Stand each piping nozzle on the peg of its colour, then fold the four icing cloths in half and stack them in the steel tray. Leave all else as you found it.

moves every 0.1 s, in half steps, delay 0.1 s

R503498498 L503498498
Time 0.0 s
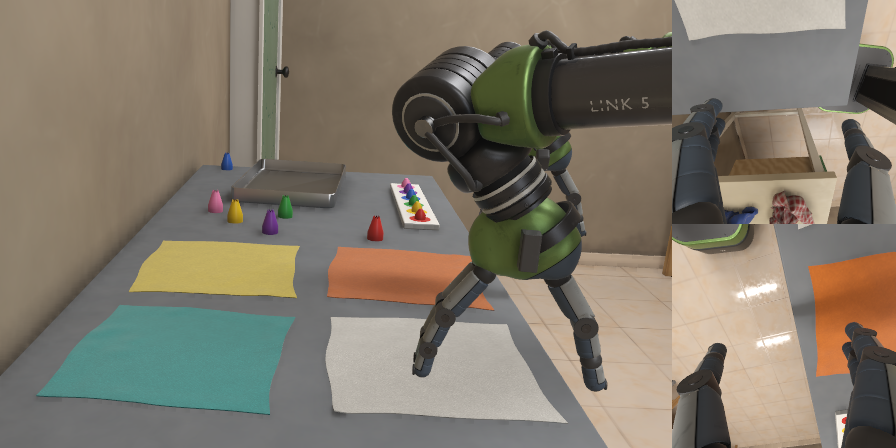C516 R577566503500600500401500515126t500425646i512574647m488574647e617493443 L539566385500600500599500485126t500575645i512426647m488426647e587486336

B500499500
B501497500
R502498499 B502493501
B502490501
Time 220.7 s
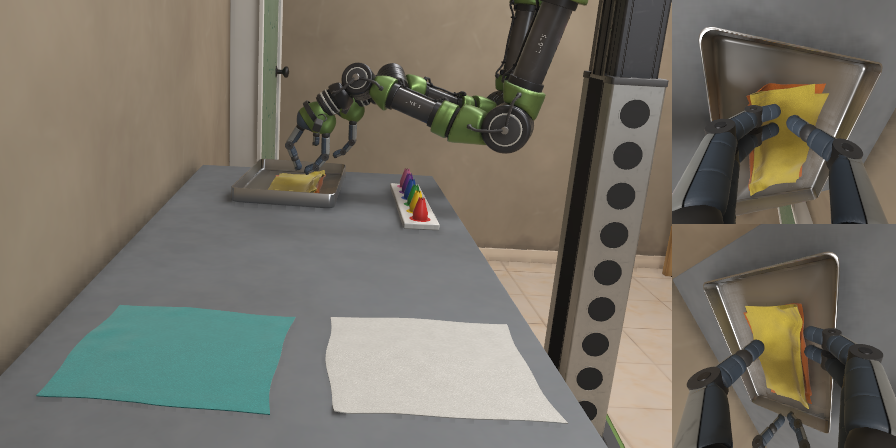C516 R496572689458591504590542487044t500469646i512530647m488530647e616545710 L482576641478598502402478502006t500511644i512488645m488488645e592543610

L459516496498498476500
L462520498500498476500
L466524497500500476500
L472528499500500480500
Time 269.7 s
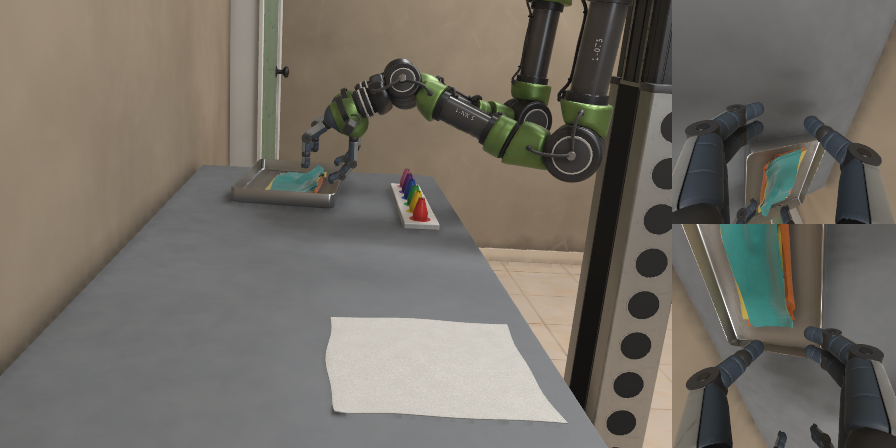C516 R497567635458591503590542489044t500469646i512530647m488530647e615546658 L494567586458591503409458501044t500531646i512470647m488470647e609546551

B495570503
B495573503
B494574503
B494575503
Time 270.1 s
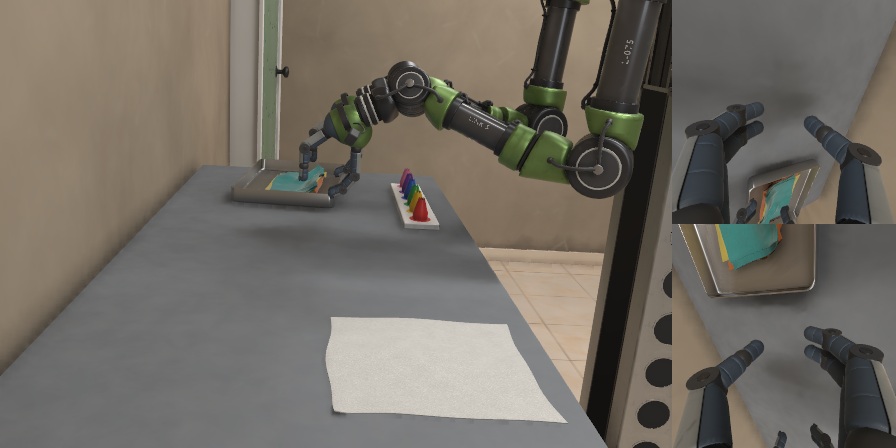C516 R497567604458591502590542490044t500469646i512530647m488530647e615546628 L494567556458591502409458500044t500531646i512470647m488470647e610546521

B494575504
B495575504
B495575503
B495574503
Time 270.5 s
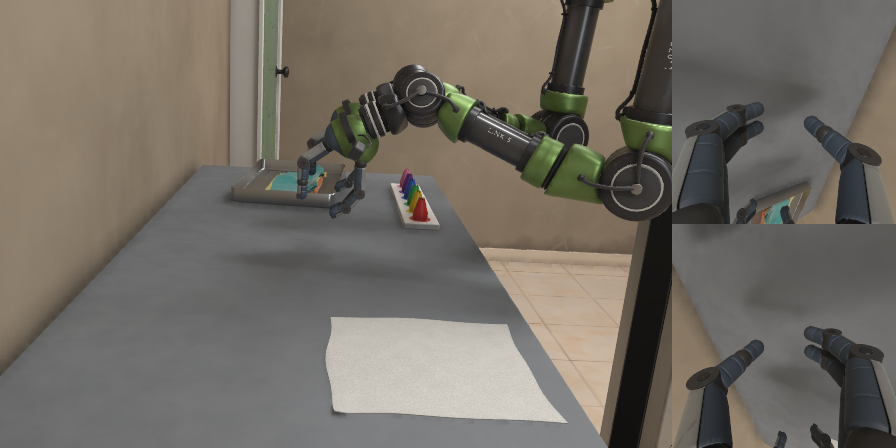C516 R497567571458591502590542491044t500469646i512530647m488530647e615546596 L495567522458591502409458499044t500531646i512470647m488470647e611546489

B495573503
B495571503
B495570503
B495567503
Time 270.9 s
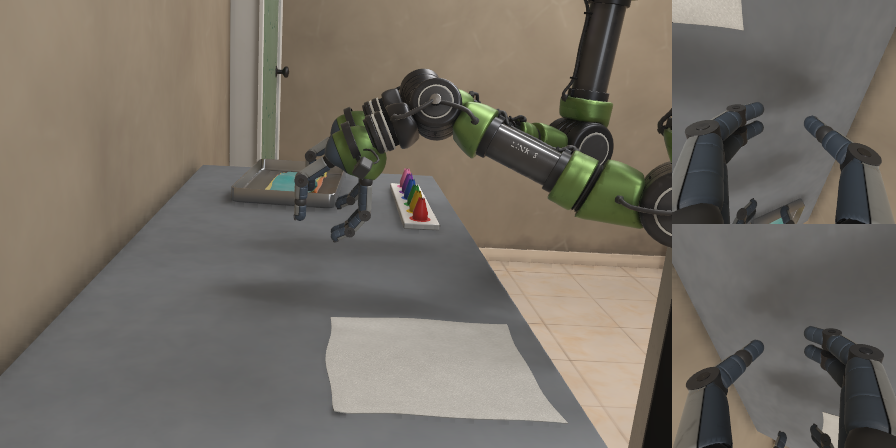C516 R497567539458591502591542492044t500469646i512530647m488530647e615546565 L496567490458591502409458498044t500531646i512470647m488470647e613546458

B495564503
B495560503
B496557503
B496554502
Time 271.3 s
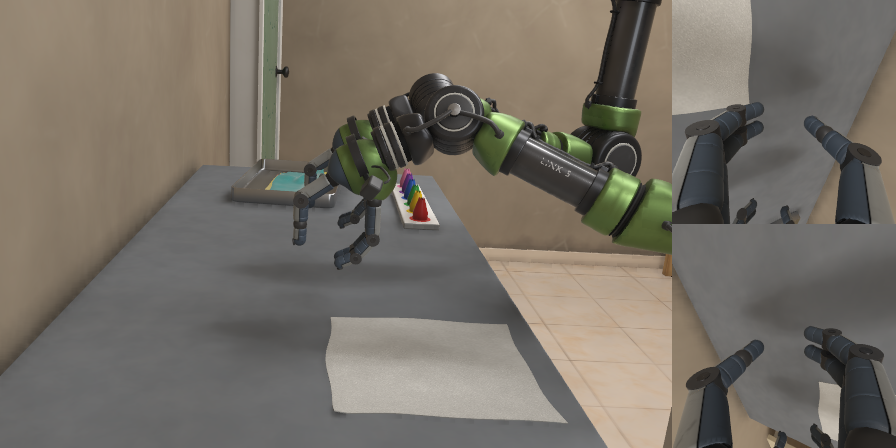C516 R498567510458591501591542492044t500469646i512530647m488530647e616546538 L497567461458591501409458497044t500531646i512470647m488470647e614546430

B497550502
B497545502
B497539502
B497535502
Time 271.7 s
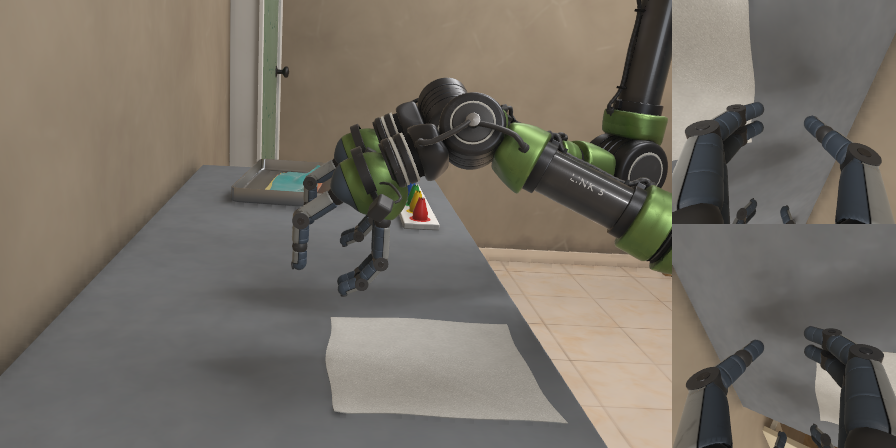C516 R499567487458591501591542493044t500469646i512530647m488530647e616546516 L498567439458591501409458497044t500531646i512470647m488470647e615546409

B498530501
B498525501
B499519501
B499513501
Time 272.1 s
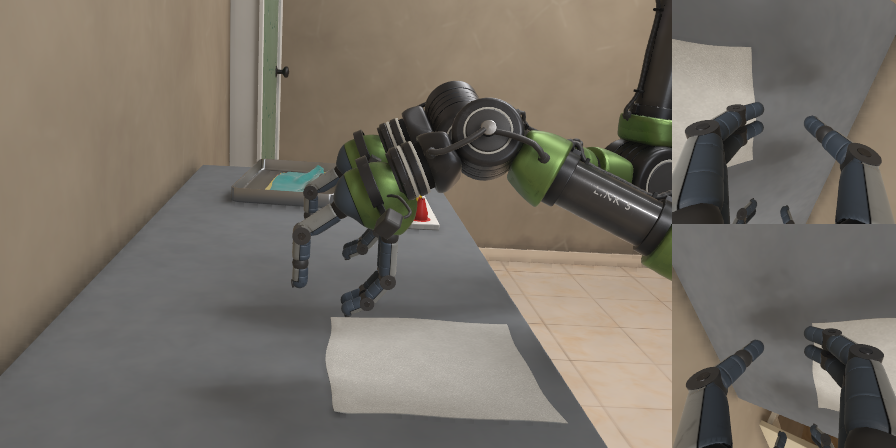C516 R500567474458591501591542493044t500469646i512530647m488530647e617546503 L499567425458591501409458496044t500531646i512470647m488470647e616546396

B500507500
hold
hold
hold
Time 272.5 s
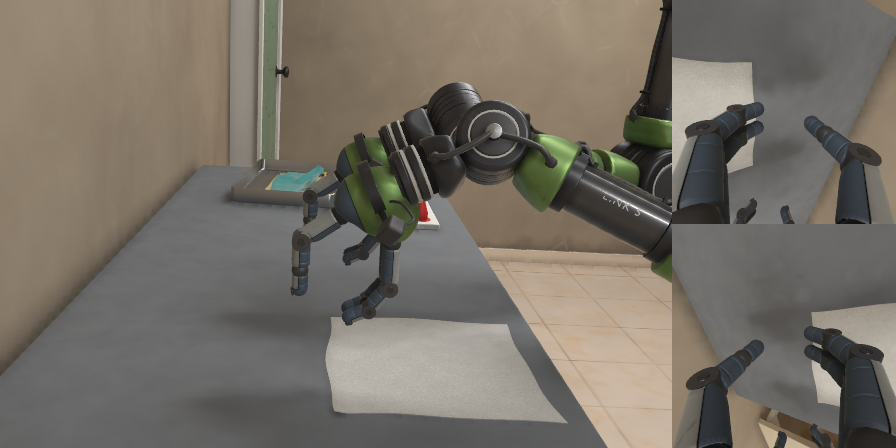C516 R500567470458591501591542493044t500469646i512530647m488530647e617546499 L499567421458591501409458496044t500531646i512470647m488470647e617546392

hold
hold
R508500498500500498500 L508500498500500498500
R514504498500500496500 L514504498500500496500
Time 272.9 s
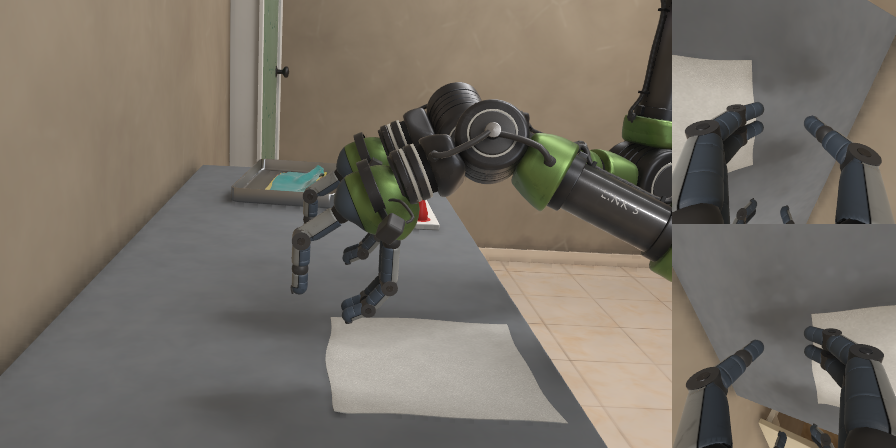C516 R500567471458591501591542493044t500469646i512530647m488530647e617546499 L499567422458591501409458496044t500531646i512470647m488470647e617546392

R524508498500500492500 L524508498500500492500
R534514498500500486500 L536512497500500486500
R546518495500500482500 L546516495500500482500
R554522493500500478500 L556520493500500478500
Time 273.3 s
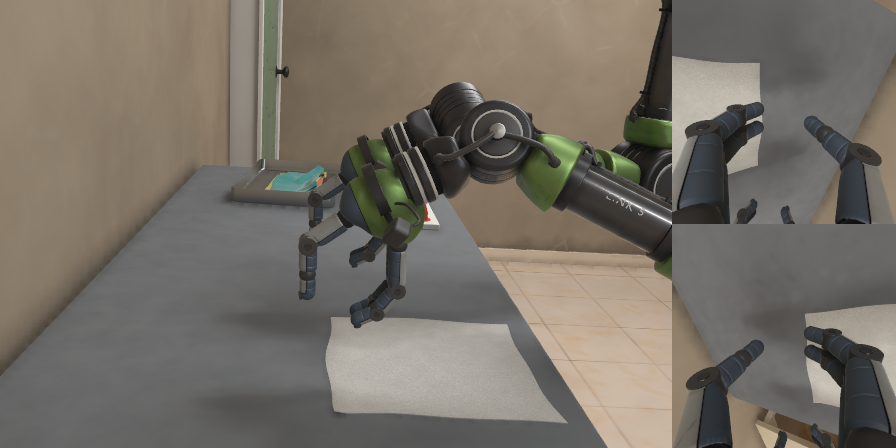C516 R503568470462592501592538493044t500469646i512530647m488530647e618546500 L502568421461592501408461496044t500531646i512470647m488470647e618546391

R560522491500498476500 L562524491500500476500
R562524491500498476500 L564526491500498476500
R564524491500498476500 L566526491500498474500
R564526493500500476500 L566526491500498474500
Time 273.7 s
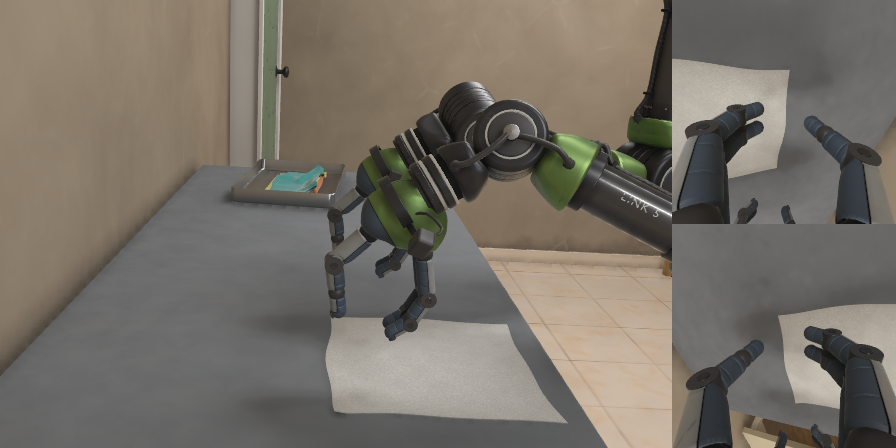C516 R512572469474596500596526494044t500469646i512530647m488530647e620546500 L511572420473596500404473496044t500531646i512470647m488470647e621546390

R564526493500500474500 L566526493500500474500
R562526491500500474500 L564526493500500474500
R560530491500500474500 L562530493500500474500
R556534493500498476500 L560534491500500474500
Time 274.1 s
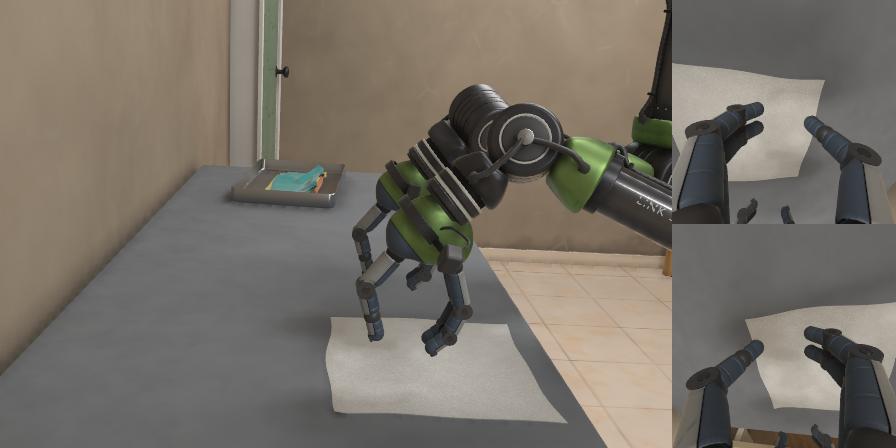C516 R522576468487599500599513494044t500469646i512530647m488530647e623546502 L522576419487599500401487495044t500531646i512470647m488470647e624546389

R550544495500498480500 L552542493500500480500
R540550495500500484500 L544548493500500486500
R530552496 L530552496500500492500
R518548498500500496500 L520550498
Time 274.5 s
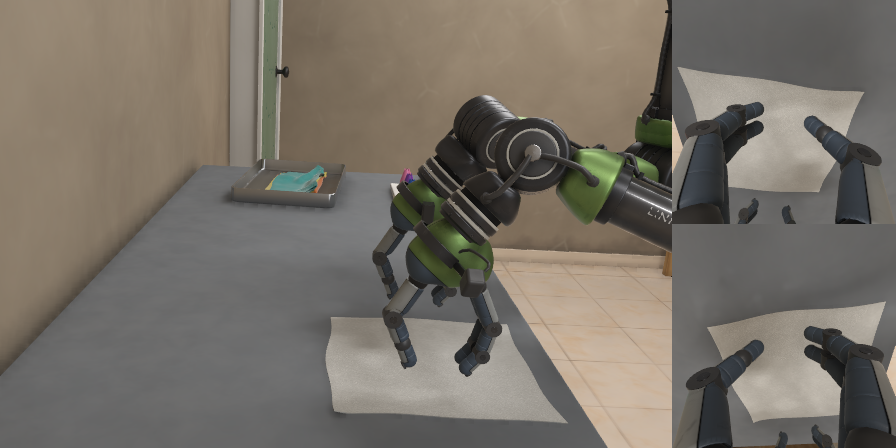C516 R530583467499600500600501495044t500469646i512530647m488530647e625546503 L531583418499600500400499495044t500531646i512470647m488470647e628545388

R510538500 L510540500
R504528500 L506530500
R502516500
L502508500
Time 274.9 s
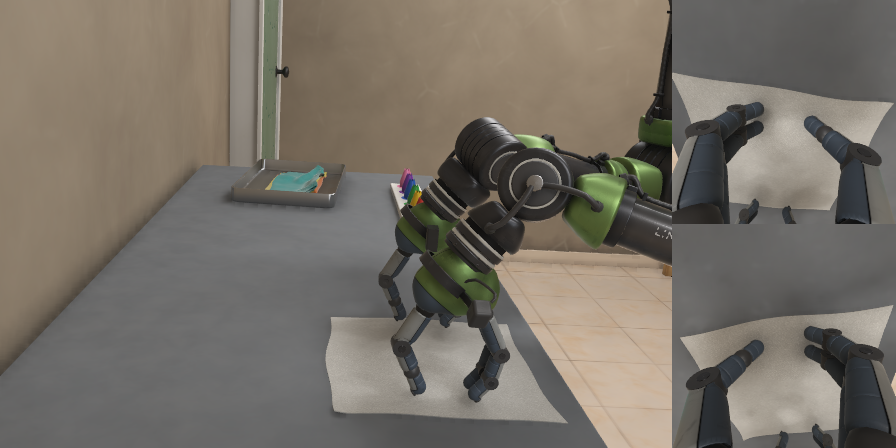C516 R533590466501600500600499495044t500469646i512530647m488530647e626545503 L533590418501600500400501495044t500531646i512470647m488470647e630545387

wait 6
R500500500
hold
hold
hold
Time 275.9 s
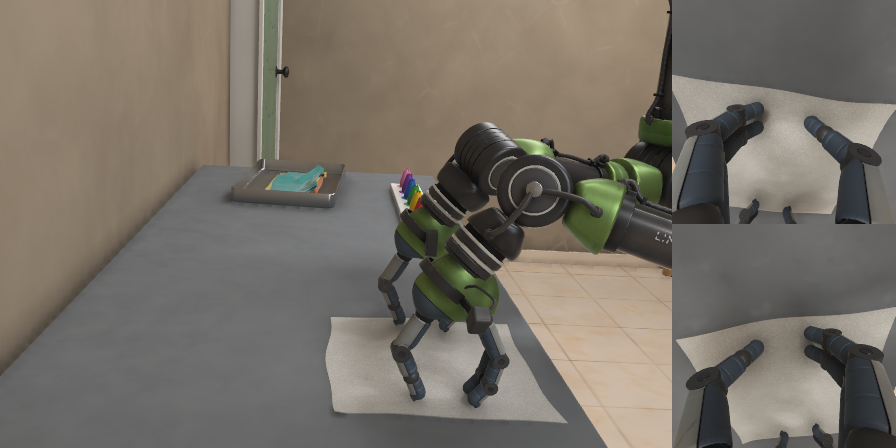C516 R532591466501600500600499495044t500469646i512530647m488530647e626545504 L533591417501600500400501495044t500531646i512470647m488470647e630545387

hold
R502502500 L502502500
R502504500 L502504500
R502508500 L502508500
R502508500 L502508500
R502510500 L502508500
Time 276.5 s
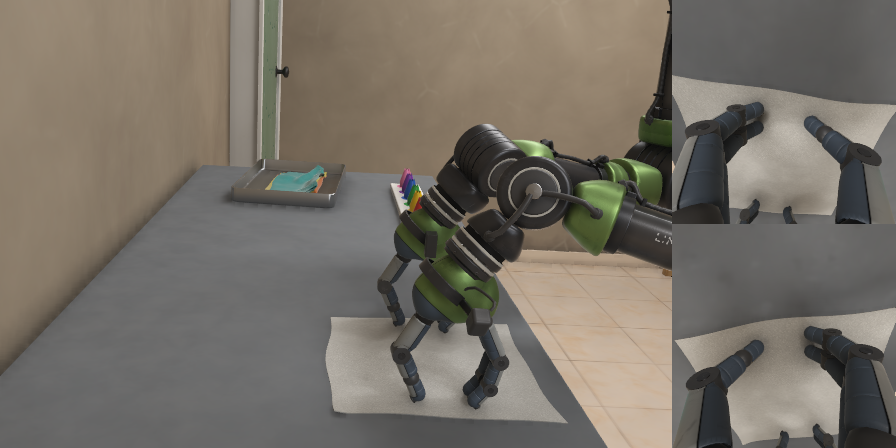C516 R532591466500600500600500495044t500469645i512530647m488530647e626545504 L533591417501600500400501495044t500531646i512470647m488470647e630545386

L502510500
R502508500 L502508500
R502506500
hold
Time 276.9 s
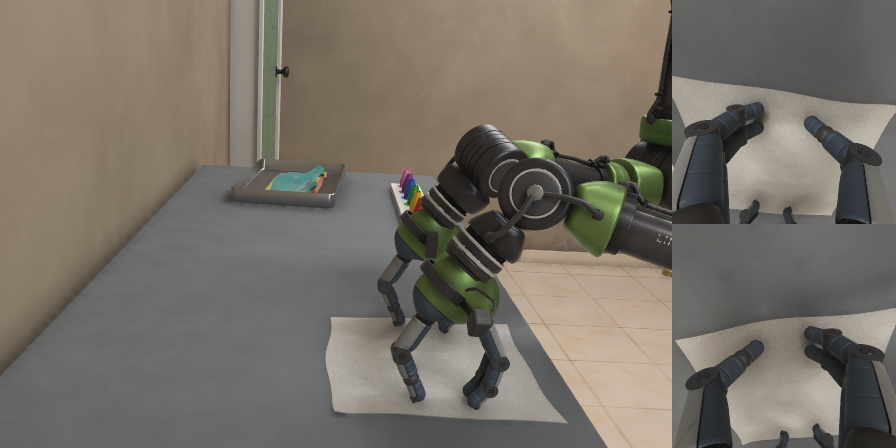C516 R532591466500600500600500495044t500469645i512530646m488530647e626545503 L533592417500600500400500495044t500531646i512470646m488470647e630545386

L502506500
hold
Ri500499501m500499500
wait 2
Rt500503500i500498500m500498500 Lt500497500i500502500m500502500
Rt500509498i500494499m500494499 Lt500492498i500506499m500506499
R502504502t500514497i500490498m500490498 Lt500487497i500509498m500510498
Ri500489498m500491498 L502508500t500487497i500511498m500510498
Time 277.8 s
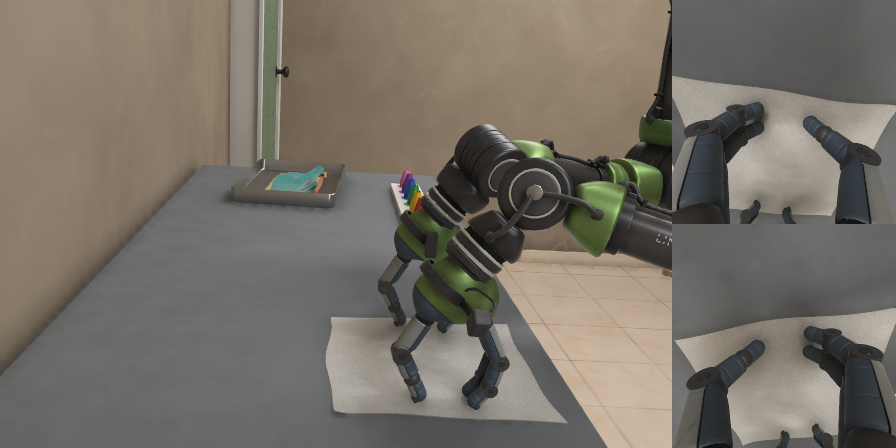C516 R533592466501600500600499495038t500473645i512529646m488527646e626545503 L533592417500600500400500495039t500527645i512471646m488471646e630545386

R500504500t500510497i500487498m500491498 Lt500488497i500513498m500511498
R498504500t500505499i500491499m500495499 L498504500t500507502i500501501m500497501
R500504500t500501501i500495500m500498501 Lt500510503i500501501m500494502
R500500500t500499502 L500500500500500500500
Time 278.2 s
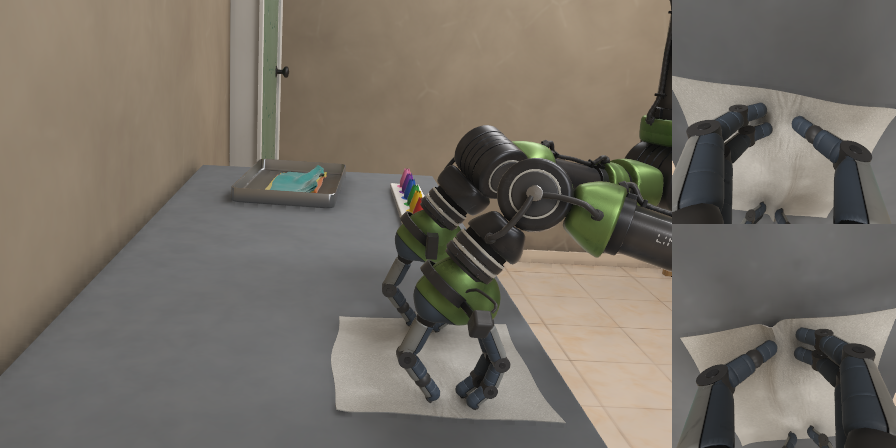C516 R533592466501600500600499495018t500484642i512521645m488518644e626546504 L534592418501600500400501495027t500520644i512473646m488479645e630545386

Ri500496500m500499501 Li500501501
Rt500501500i500495500 Lt500503501m500497501
Rt500502500m500498500
Li500502501m500497501
Rt500500501 Lt500503500m500497500
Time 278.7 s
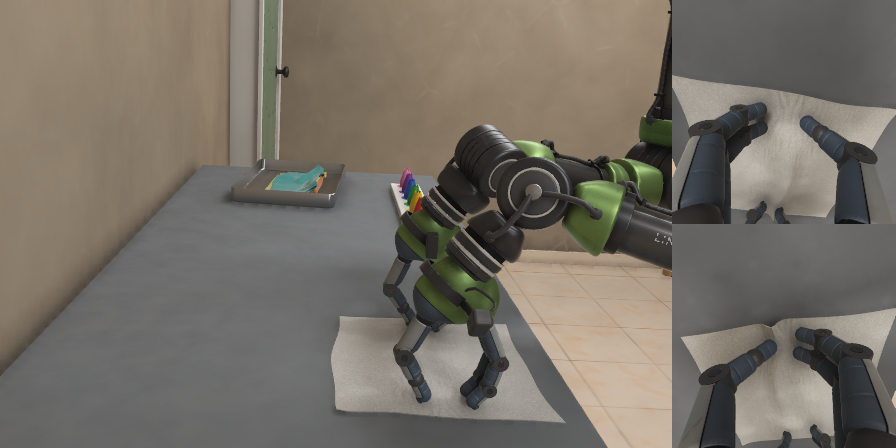C516 R533592466501600500600499495017t500484644i512520646m488516645e627545504 L534592418501600500400501495036t500527645i512473647m488474647e630545387

Rt500499501i500497500m500500501
Rt500498501m500501501
L500504500i500501500m500501500
R500504500 L500506500
R500506500i500498500 Lt500501501
Rt500499500
Rm500502500
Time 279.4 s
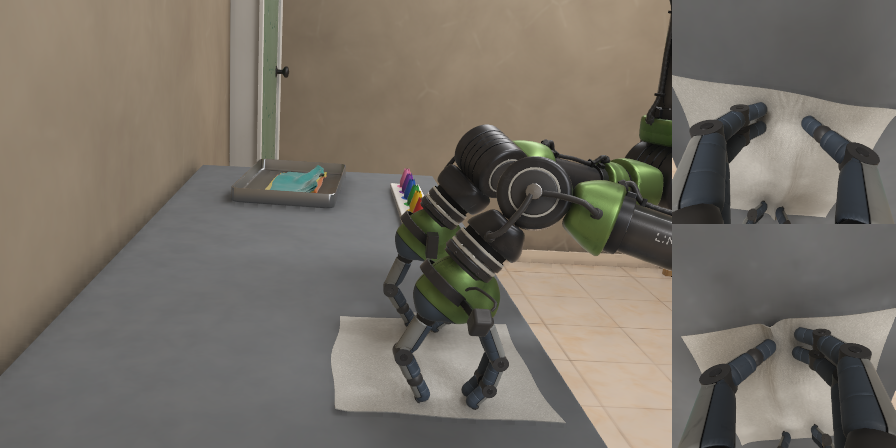C516 R533592466501600500600499495018t500482645i512519646m488516646e627545504 L534592418501600500400501495038t500528645i512473647m488473647e630545387

L500508500t500501500i500502500
Lt500494499i500506499m500505499
R498504500 Lt500488496i500511497m500509497
Rm500501501 L500506500t500484495i500513496m500511497
Rt500499501 Lt500484495i500516496m500512497
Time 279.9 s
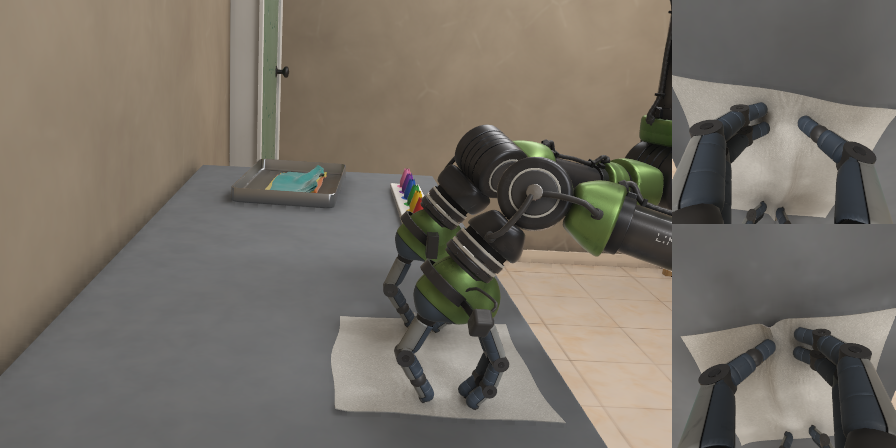C516 R533592466501600500600499495019t500482645i512519646m488517646e626545504 L534592418501600500400501495027t500521644i512475646m488479645e630545387

R500506500i500499501m500501501 L498504500i500513497
R500506500t500498501m500502501 L500504500t500497500i500507499m500504500
Lt500502502i500502501
R500504500 L502504500t500514506i500488504m500489504
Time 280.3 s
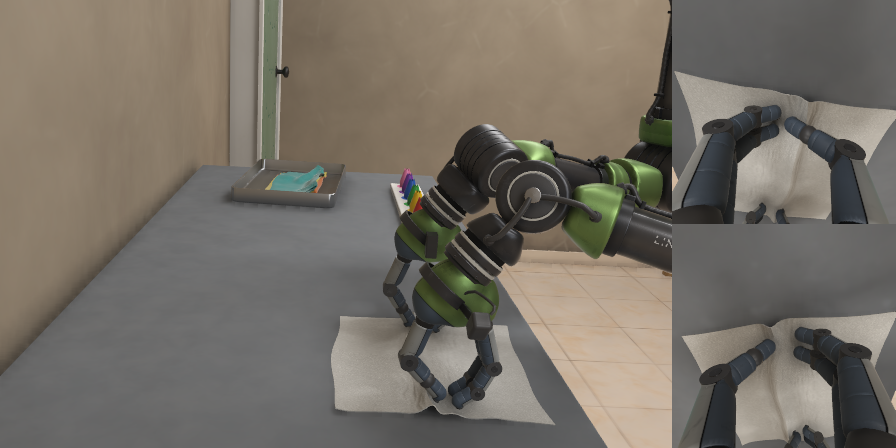C516 R533592466501600500600499495020t500482645i512520646m488518646e626546503 L534593418501600500400501495004t500510640i512489643m488488643e630545387

R500500500500500500500 L500500500i500485504m500487504
Rt500498500m500502500 Lt500513504i500483504m500486504
Rt500498500m500502500 Lt500513503i500485503m500487503
Rt500499500 Lt500513502i500487502m500489502
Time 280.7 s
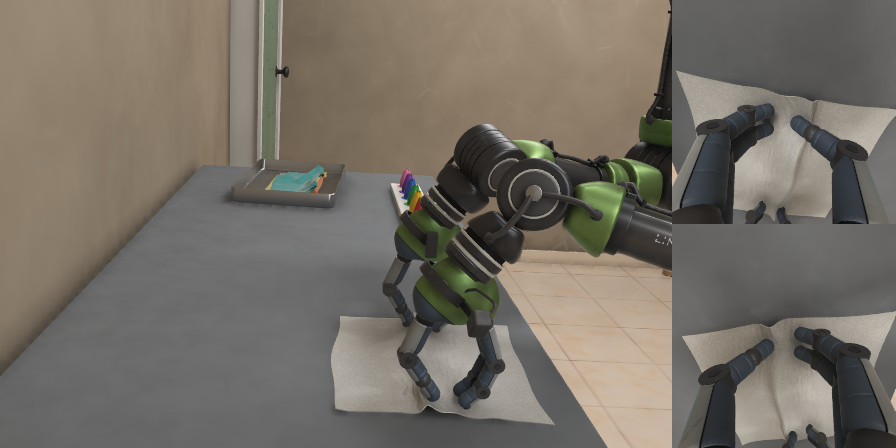C516 R533591466501600500600499495022t500480645i512520647m488519647e626546503 L533592418501600500400501495019t500516644i512480646m488481646e630545387

Ri500498500 Lt500514503i500489503m500490502
Lt500514503m500491502
Lt500514503
Rm500499500 Lt500515503i500493502
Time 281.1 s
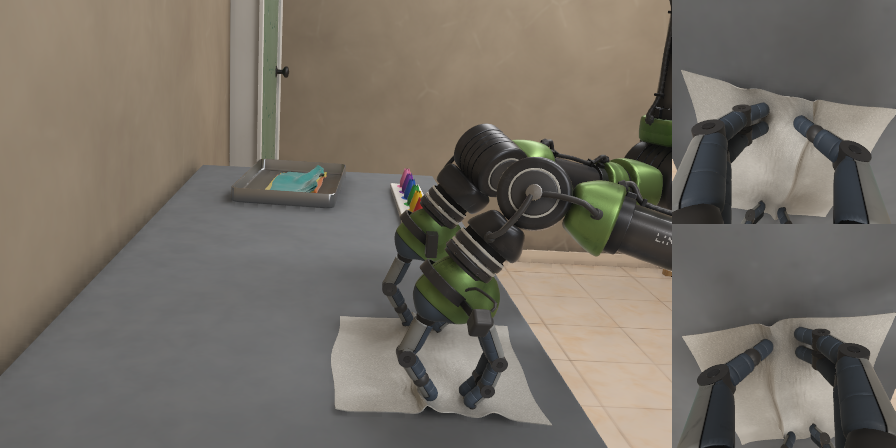C516 R533591466501600500600499495023t500479645i512519647m488520647e626546503 L534592418501600500400501495027t500520644i512476647m488475647e630545387

R500496500 L500502500t500515503
R500492500 L500494500t500516503i500493502m500495501
R500486500 L498488500m500496501
R504482500t500499500i500502500m500502500 L498484500t500514501i500493501m500497500
R506484500t500493500i500509500m500508500 L496486500i500497499m500500499
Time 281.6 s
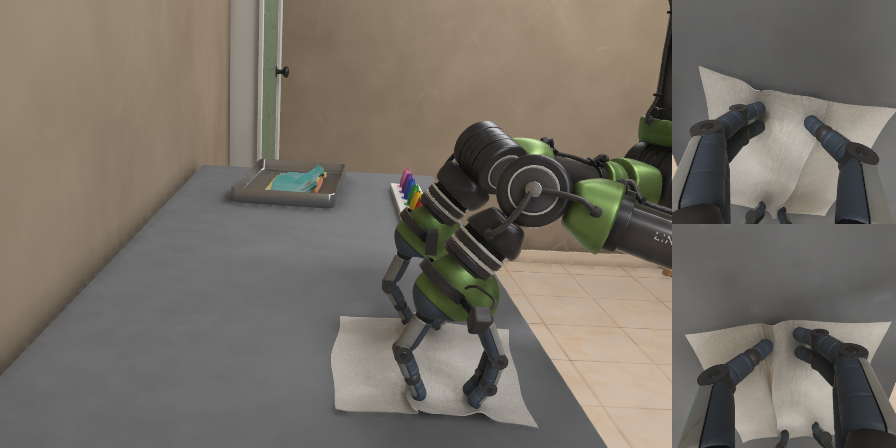C516 R532590466501600500600499495022t500479645i512518647m488519647e626546503 L533591418501600500400501495046t500533647i512470649m488471648e630545387

R510490500 L496490500t500496499i500502499m500502499
R510496500t500494500 L496496500t500491498i500504498
R508502500 L496500500i500504499
R504504500 L498504500t500495499
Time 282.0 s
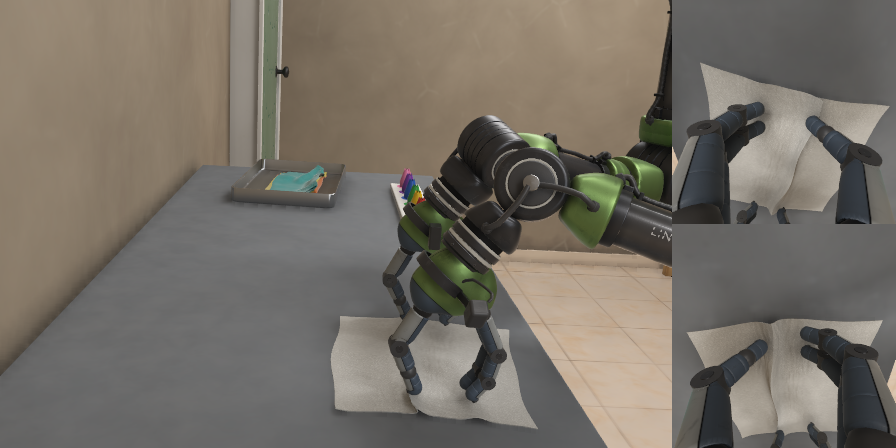C516 R534589466501600500600499495037t500472646i512526647m488526647e627545504 L533589418501600500400501495043t500531646i512471647m488472647e629545387

R502506500 L498504500
L500504500
hold
hold
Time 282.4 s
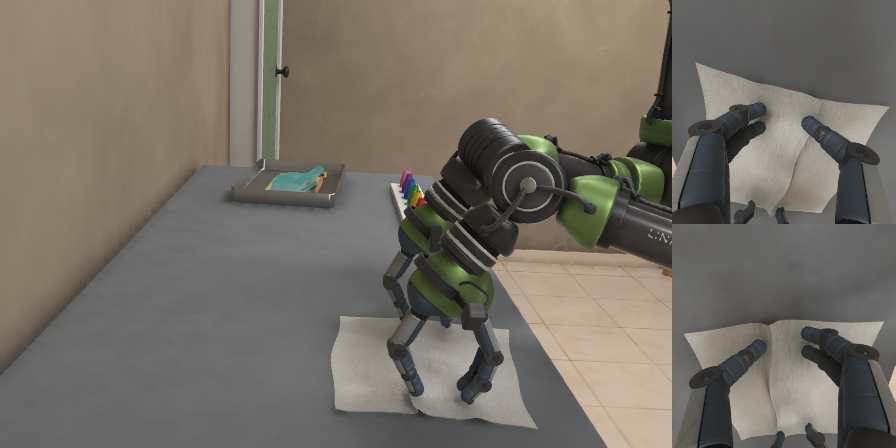C516 R534590466501600500600499495038t500472646i512527647m488527647e627545504 L532590418501600500400501495039t500528645i512473647m488472647e629545387

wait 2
L502494500
L502488500
L502480500
L502474500t500501500i500499500m500499500
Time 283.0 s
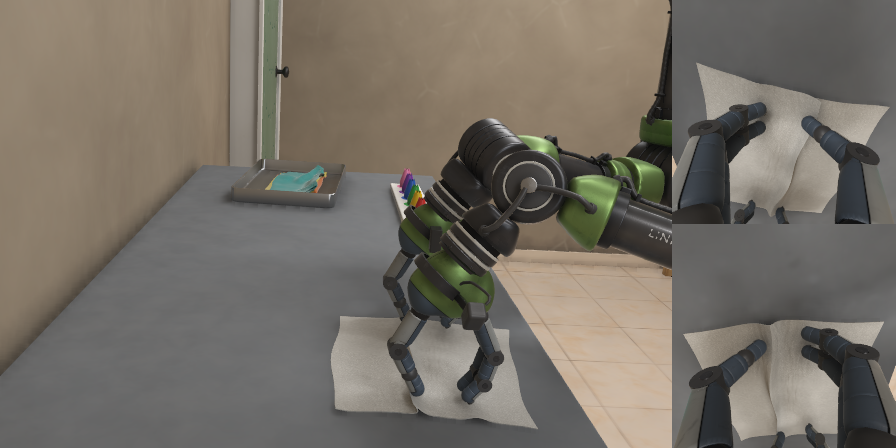C516 R534590466501600500600499495038t500472646i512527647m488527647e627545504 L532590418501600500400501495039t500528645i512473647m488472647e629545387

L498472500500500502500
L492474500500500504500
L484482498500500506500t500501500
L478490498500500506500
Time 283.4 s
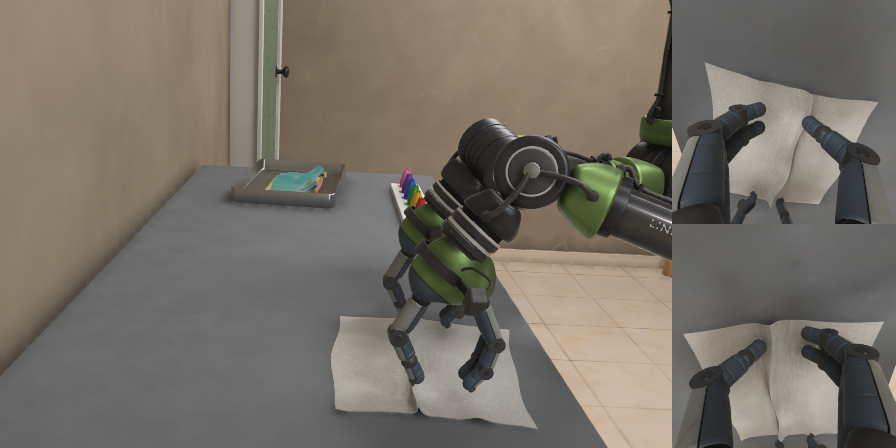C516 R534590466501600500600499495038t500472646i512527647m488527647e627545504 L532586418500600500400500495040t500529645i512472647m488472647e628545387

L478498498500500506500
L482500498
L488500498
hold
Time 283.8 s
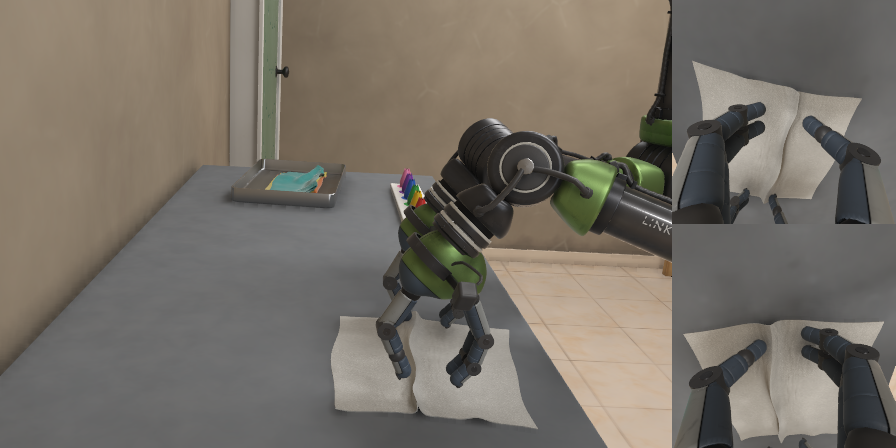C516 R534590466501600500600499495038t500472646i512527647m488527647e627545504 L528585417497600500400497495041t500530645i512472647m488472647e626545388

hold
hold
hold
R502500500 L502504500
R502502500 L502508500
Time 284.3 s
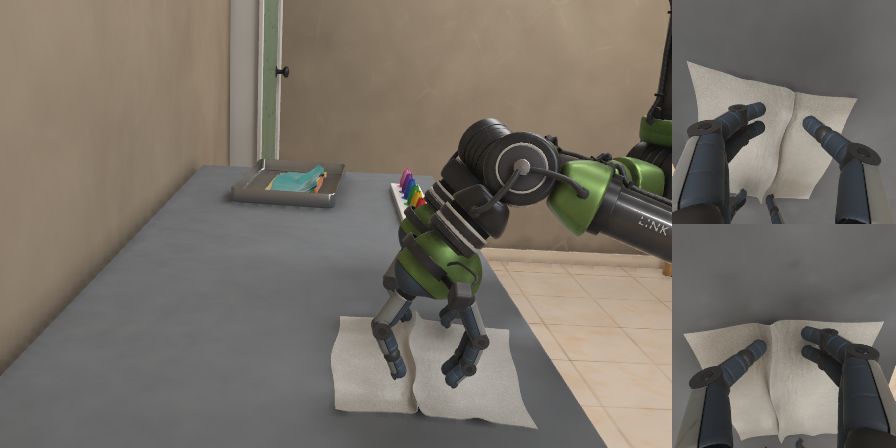C516 R534590466501600500600499495038t500472646i512527647m488527647e627545504 L527585417497600500400497495041t500530645i512472647m488472647e626545388

R502502498 L504514500
R502504498 L502518500500498498500
R502504496 L502522500
L502522500
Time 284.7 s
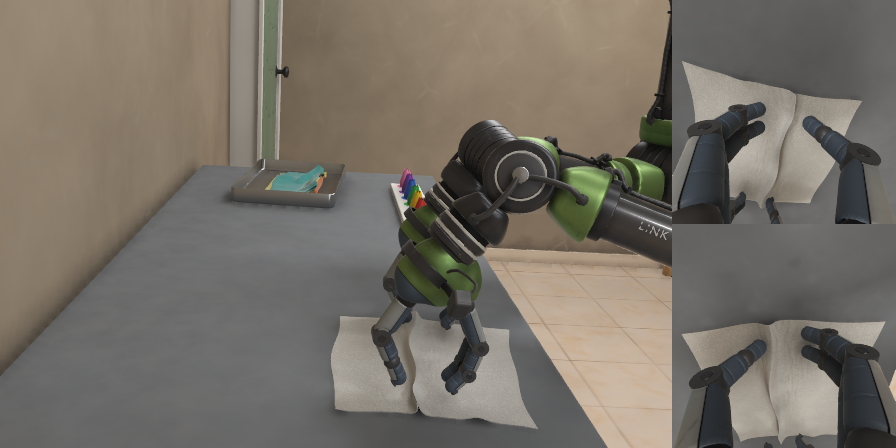C516 R534590466501600500600499495038t500472646i512527647m488527647e627545504 L527587417498600500400497495041t500530645i512472647m488472647e626545388

R502504498 L502520500
R502502498500500502500 L502516500
L502510500
hold
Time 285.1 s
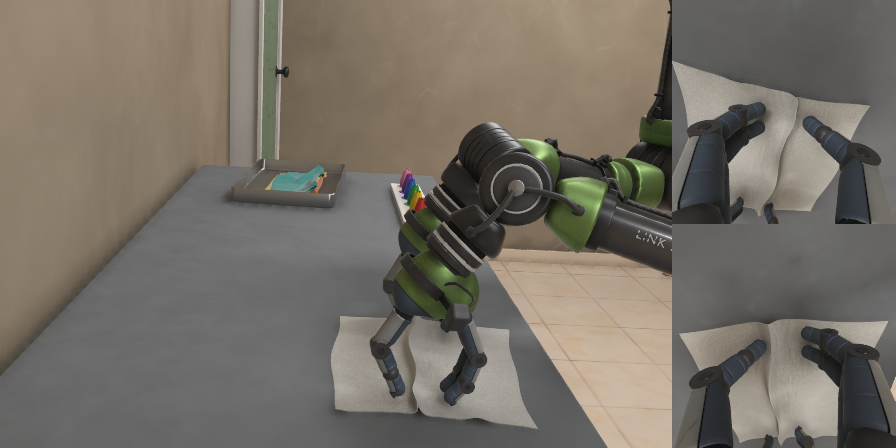C516 R534591466501600500600499495038t500472646i512527647m488527647e627545504 L527590417498600500400498494041t500530645i512472647m488472647e626545388

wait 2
R502500500
R502502500 L502502500
R502504500 L502504500
R502506500 L502506500
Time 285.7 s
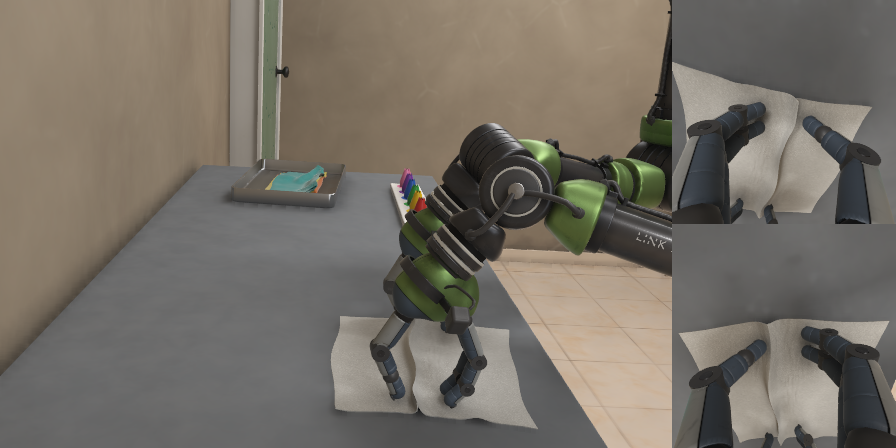C516 R534591466500600500600500495038t500472646i512527647m488527647e627545504 L527591417498600500400498494041t500530645i512472647m488472647e626545388

R502506500 L502506500
R502508500 L502508500
hold
R500506500 L500506500i500499500
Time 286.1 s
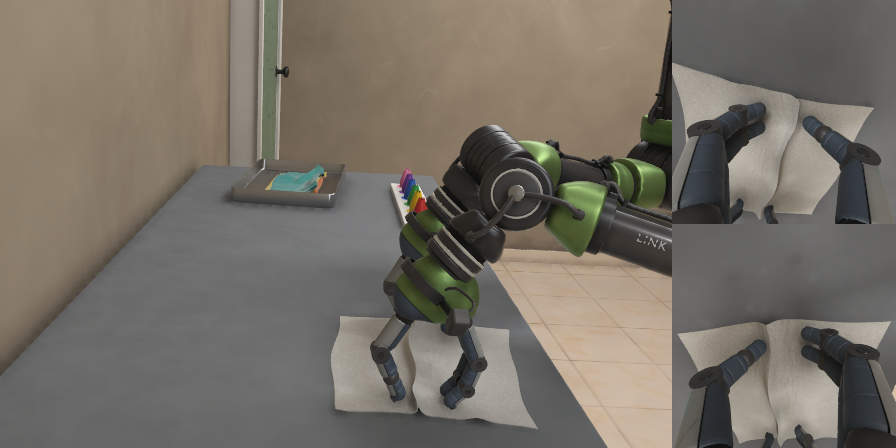C516 R534591466500600500600500495038t500472645i512527646m488527646e627545504 L527591417498600500400498494040t500530645i512472646m488472647e626545388

Rm500501500 L500504500m500499500
R500504500 L500504500500500500500
Rt500504500i500496500m500496500 Lt500496500i500503500m500504500
Rt500505500 Lt500495500
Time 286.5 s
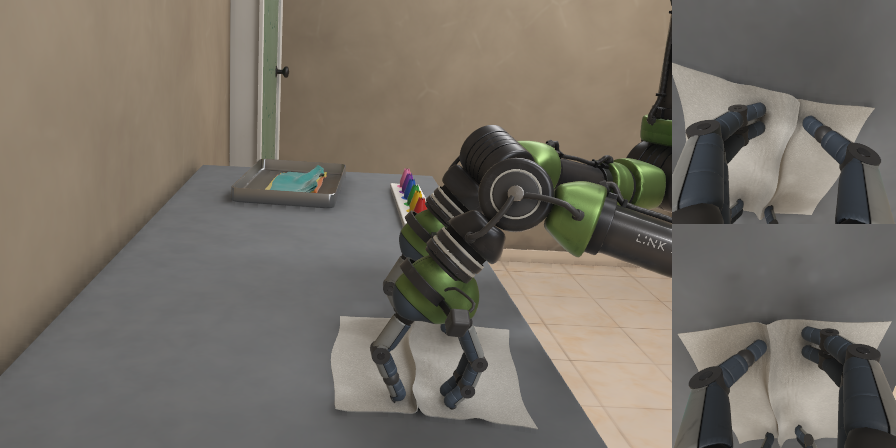C516 R534591466500600500600500495038t500472645i512527646m488527646e627545504 L527592417498600500400498494040t500530645i512472646m488472646e626545388

Ri500495500m500495500 Li500504500
R502506500t500505500m500495500 Lt500495500m500505500
Rt500505500i500495500m500495500 Lt500495500i500504500
Rt500505500i500499500m500495500
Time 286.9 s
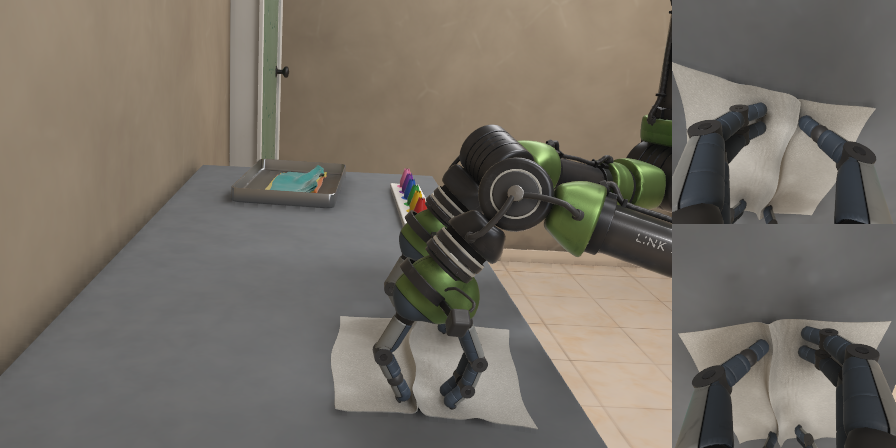C516 R534591466500600500600500495032t500475646i512527647m488522646e627545504 L528592417499600500400499494034t500524645i512473646m488473646e626545388

R502504500t500501500m500495500 Lt500495500i500499500m500501500
Rm500495500 Lt500496500
R502506500m500495500 Lt500496500
Rm500495500 Lt500495500m500501500
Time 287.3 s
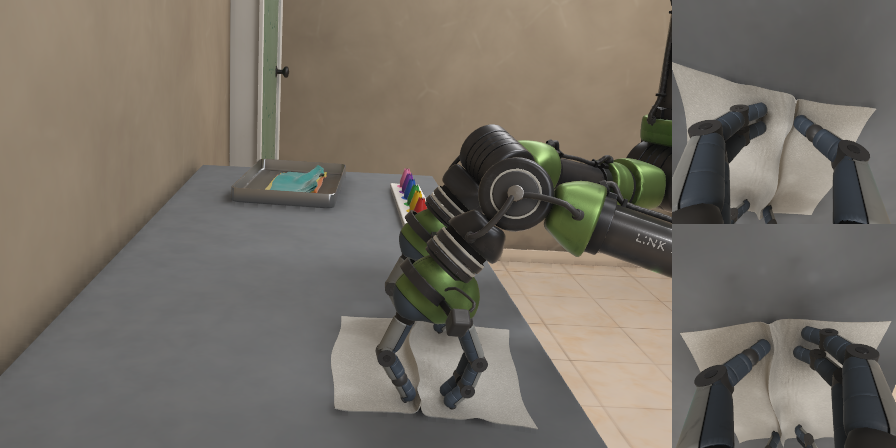C516 R534591466500600500600500495028t500476646i512527647m488516646e627545504 L527592417499600500400499495029t500519645i512473646m488473647e626545388

Rm500495500 Lm500500501
Ri500499500m500495500 Lt500495500
Rm500495500 Lt500495500
Rm500495500 Lt500495500
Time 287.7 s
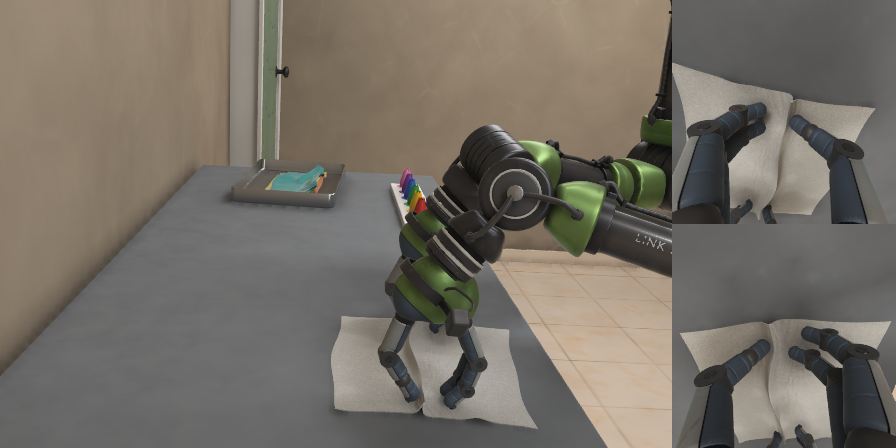C516 R534591466500600500600500495026t500476646i512527647m488511647e627545504 L527592417499600500400499495024t500514645i512473646m488472647e626545388

R502504500m500495500 Lt500495500
Rm500495500 Lt500495500
Rm500495500 Lt500495500
R502506500m500495500 Lt500495500
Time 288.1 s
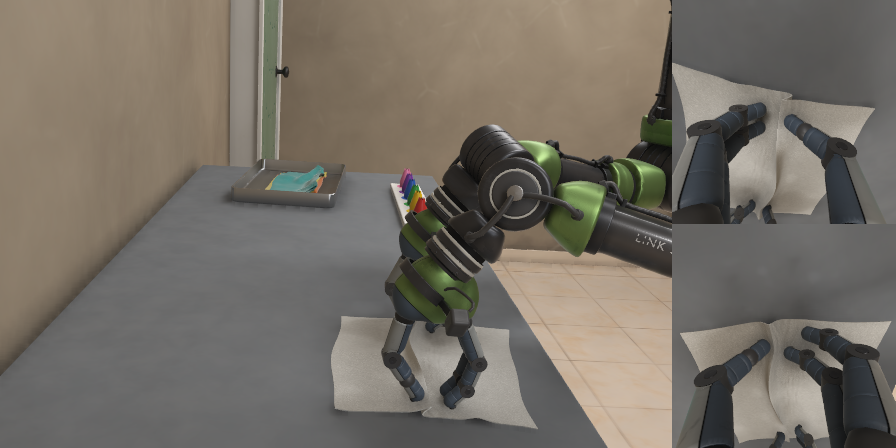C516 R534591466500600500600500495023t500476646i512527647m488505647e627545504 L527591417499600500400499495018t500508645i512473646m488472647e626545388

Rt500512496i500491498m500493496 Lt500495500
Rt500523490i500482494m500485491 Lt500495498i500504500m500506499
Rt500531485i500474491m500480487 Lt500485491i500514497m500515496
L500506500500500500500t500476483i500522493m500524492
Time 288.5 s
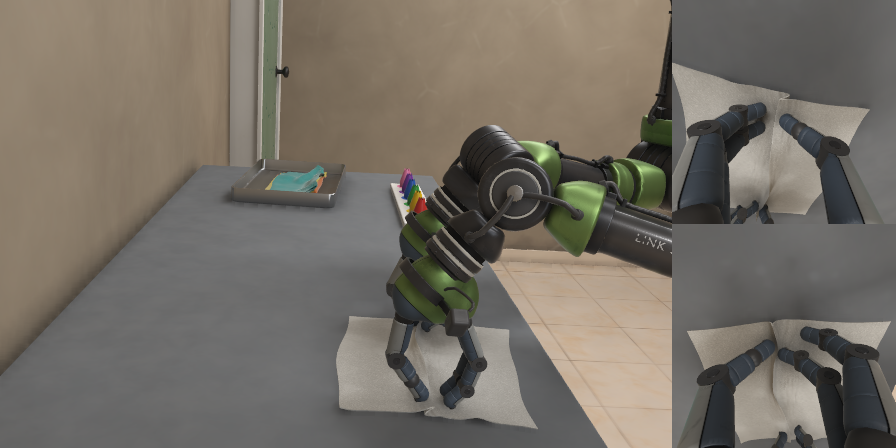C516 R534592466500600500600500495008t500485643i512522645m488498644e627545504 L527591417499600500400499495013t500503645i512473646m488472647e626545388

Rt500520490i500488496m500481490 L500504500t500477483i500522492m500524491
R502502502t500520490 Lt500482487m500519493
R502504502
Rt500521489i500491497m500480489 L500504500m500518494
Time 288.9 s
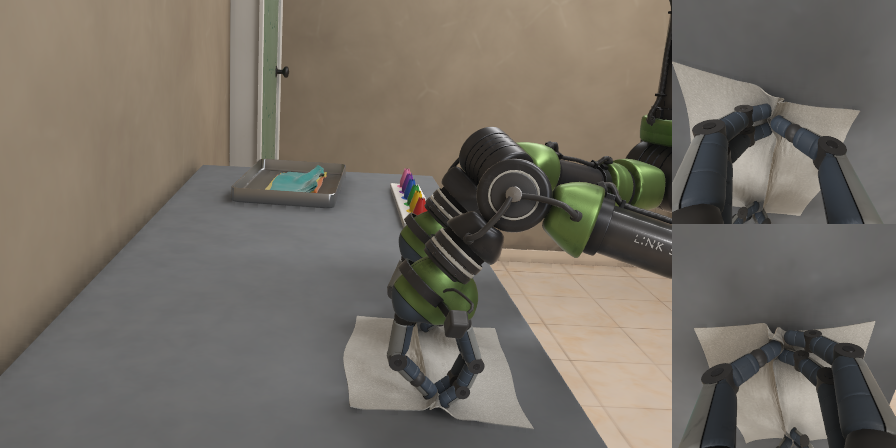C516 R534592465500600500600500495000t500489642i512509641m488499644e627545504 L527592417499600500400499494000t500495640i512479645m488481644e626545388

Rm500479489
hold
R502506502t500522489i500491496
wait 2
Ri500490496
R502506502
L500506498
R502504502t500523488 L500504498
hold
R502506502
Rm500479488
hold
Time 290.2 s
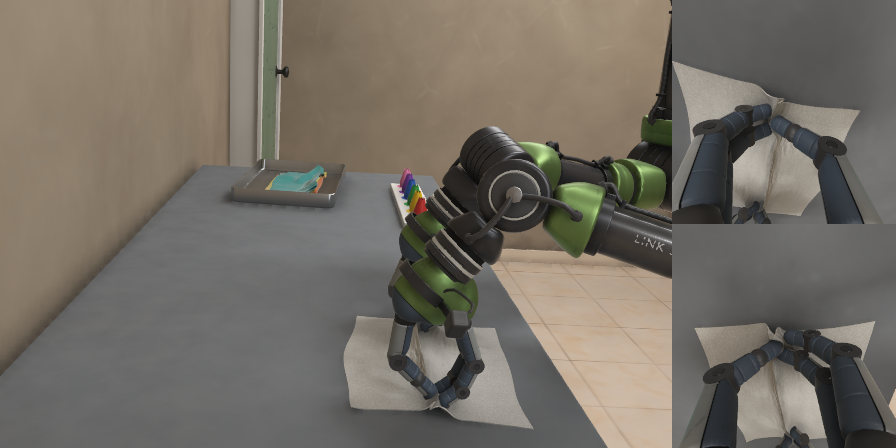C516 R534592465500600500600500495000t500489642i512508643m488499645e628545504 L527592417499600500400499494000t500495640i512479645m488481644e626545388

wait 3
R502500502 L500500500
R502494502 L500494500
R502480502 L500480500
R500466500 L502466498
R500448500i500490495 L504448498
R500436500t500523487 L504436498
